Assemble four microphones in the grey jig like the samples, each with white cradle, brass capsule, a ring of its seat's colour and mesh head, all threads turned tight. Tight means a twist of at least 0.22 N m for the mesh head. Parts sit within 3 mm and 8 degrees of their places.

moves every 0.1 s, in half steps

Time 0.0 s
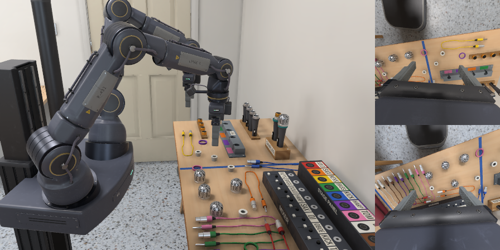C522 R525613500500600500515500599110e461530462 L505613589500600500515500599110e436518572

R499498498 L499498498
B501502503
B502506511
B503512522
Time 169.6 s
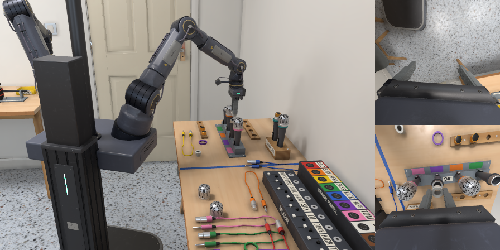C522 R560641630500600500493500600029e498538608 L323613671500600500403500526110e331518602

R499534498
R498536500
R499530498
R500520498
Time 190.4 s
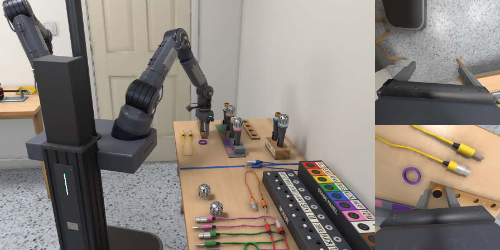C522 R524677650500600500455500589041e489552627 L323613671500600500403500526110e331519602

hold
hold
hold
hold
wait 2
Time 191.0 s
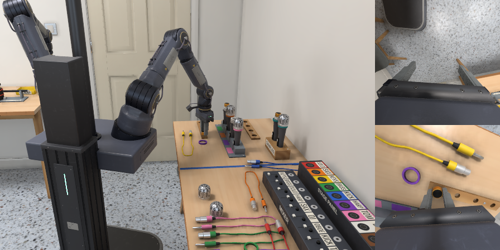C522 R524677650500600501455500589025e490552627 L323613671500600500403500526110e331519602

R500484498
R501464496
R505434495
R514412491
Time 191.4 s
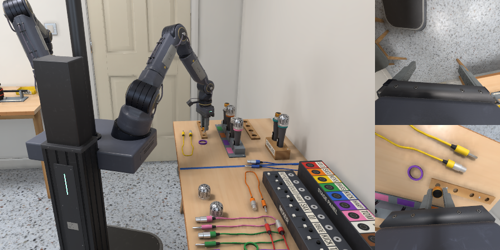C522 R525667649500600501455499589025e488547624 L323613671500600500403500526110e331519602

R529402482
R544408472
R563420462e509468461
R574430456
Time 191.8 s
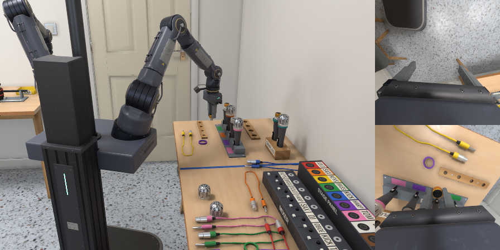C522 R536649643500600501455499589025e487537614 L323612671500600500403500526110e331519602

R582440452
R584444450
R586448451
R577458455
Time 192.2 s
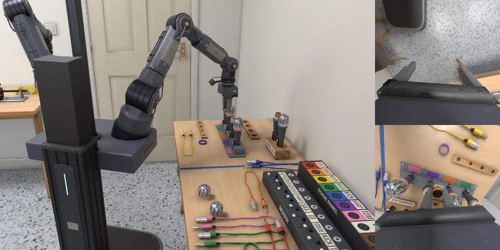C522 R553638634500600501455499589025e494535607 L323613671500600500403500526110e331519602

R558476465498502500500
R534496477
R514504491500500500500
R503502497
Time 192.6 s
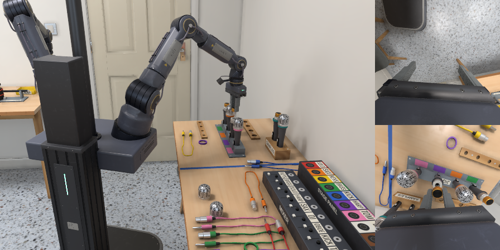C522 R560637630500600500455500589025e498536605 L323613671500600500403500526110e331519602

hold
hold
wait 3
R500510500
R500524500
